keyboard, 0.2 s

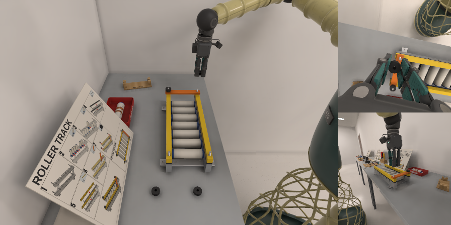R 156 470 892, -1 100 1, -8 0 -100, 26. Base. Camera 665, 1 63 77, 100 -2 0

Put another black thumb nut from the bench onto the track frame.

> a2 f8 s16 q12 x26
